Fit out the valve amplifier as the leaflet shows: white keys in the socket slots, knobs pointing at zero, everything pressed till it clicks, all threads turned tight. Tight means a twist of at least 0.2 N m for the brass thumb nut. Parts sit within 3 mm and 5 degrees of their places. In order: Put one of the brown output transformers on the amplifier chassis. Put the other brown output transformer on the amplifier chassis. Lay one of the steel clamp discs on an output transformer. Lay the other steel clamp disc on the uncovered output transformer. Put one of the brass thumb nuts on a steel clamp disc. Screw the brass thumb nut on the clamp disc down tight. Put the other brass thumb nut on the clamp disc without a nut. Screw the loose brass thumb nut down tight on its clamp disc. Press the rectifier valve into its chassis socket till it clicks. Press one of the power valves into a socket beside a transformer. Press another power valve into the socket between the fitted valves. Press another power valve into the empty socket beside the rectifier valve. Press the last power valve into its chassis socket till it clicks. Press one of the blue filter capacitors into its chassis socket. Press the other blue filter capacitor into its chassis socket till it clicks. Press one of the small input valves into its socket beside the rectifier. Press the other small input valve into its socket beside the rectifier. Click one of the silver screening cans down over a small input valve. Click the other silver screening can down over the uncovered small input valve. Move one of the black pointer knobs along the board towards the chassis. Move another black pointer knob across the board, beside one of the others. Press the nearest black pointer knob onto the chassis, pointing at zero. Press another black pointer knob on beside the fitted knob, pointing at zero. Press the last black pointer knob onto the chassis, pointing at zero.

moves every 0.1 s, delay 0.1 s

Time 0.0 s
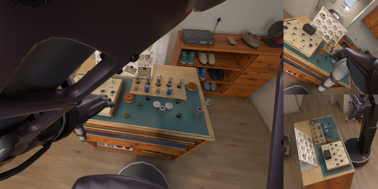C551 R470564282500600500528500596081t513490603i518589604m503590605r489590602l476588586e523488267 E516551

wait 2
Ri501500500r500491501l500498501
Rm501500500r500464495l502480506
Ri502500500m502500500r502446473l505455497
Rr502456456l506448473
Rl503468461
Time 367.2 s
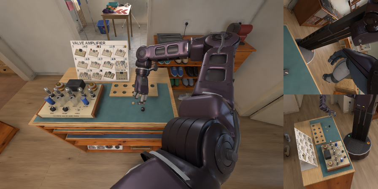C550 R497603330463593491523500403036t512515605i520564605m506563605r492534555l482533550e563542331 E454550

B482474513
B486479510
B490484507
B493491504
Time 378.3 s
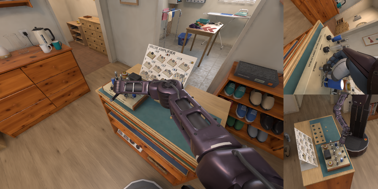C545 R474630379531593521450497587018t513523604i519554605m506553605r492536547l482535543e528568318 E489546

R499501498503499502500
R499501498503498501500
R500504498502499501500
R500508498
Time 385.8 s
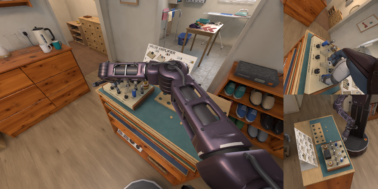C545 R466601368521598506475499597050t512508604i520571605m505571605r492534556l482533550e525545319 E489546

hold
hold
hold
hold
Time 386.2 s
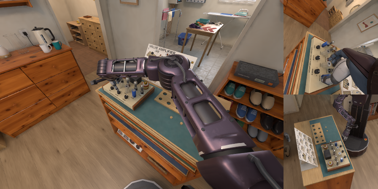C545 R466601368520598505475500597050t512508604i520571605m505571605r492534556l482533550e525545318 E489546

hold
hold
hold
hold
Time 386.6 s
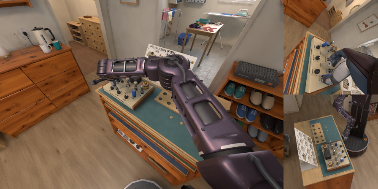C545 R466601368520598505475500597050t512508604i520571605m505571605r492534556l482533550e525545318 E489546

hold
hold
hold
hold
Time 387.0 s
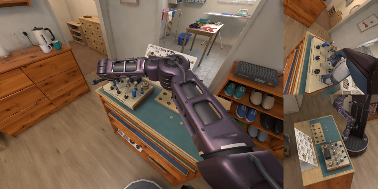C545 R466601368520598505475500597050t512508604i520571605m505571605r492534556l482533550e525545318 E489546

done
